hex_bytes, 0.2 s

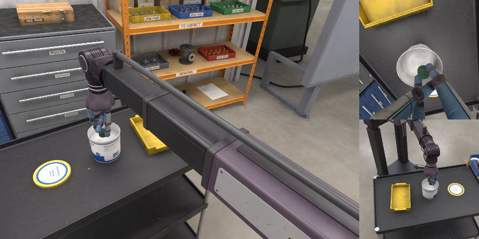R -218 585 701, 0 100 0, -29 0 -96, 36, tips 0 34 130, 19 15 157, -18 8 156. Camera 1561, 4 61 79, 100 -7 0

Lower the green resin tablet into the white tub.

801801901800800800DA08008008007DD7F87F38138047F9
